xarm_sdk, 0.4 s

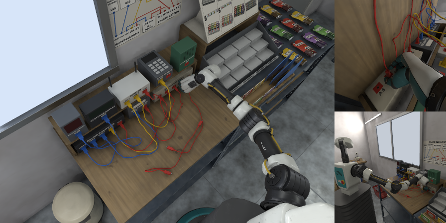R 488 -690 868, 50 -55 -67, 40 83 -39, 14, tips 15 26 124, 15 67 125, 7 43 71, -10 41 62, -21 39 57. Base. Camera 331 131 1967, 14 -49 -86, -93 -35 5
arm.set_servo_cartesian([488.0, -690.4, 867.5, -149.8, 39.7, 174.4])
arm.set_gripper_position(121)
arm.move_thumb(14.9, 26.4, 124.0)
arm.move_index(15.0, 66.8, 124.9)
arm.move_middle(6.6, 43.3, 71.3)
arm.move_ring(-9.8, 40.5, 62.3)
arm.move_little(-21.1, 39.3, 57.1)
base.move(0.0, 0.0, 0.0)

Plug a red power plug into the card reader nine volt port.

arm.set_servo_cartesian([464.6, -679.0, 911.9, -150.1, 32.8, 180.1])
arm.set_gripper_position(116)
arm.move_thumb(15.1, 25.8, 124.0)
arm.move_index(14.8, 66.9, 124.8)
arm.move_middle(6.6, 43.3, 73.4)
arm.move_ring(-9.8, 40.5, 65.2)
arm.move_little(-21.2, 39.4, 58.9)
base.move(0.0, -0.2, 0.0)
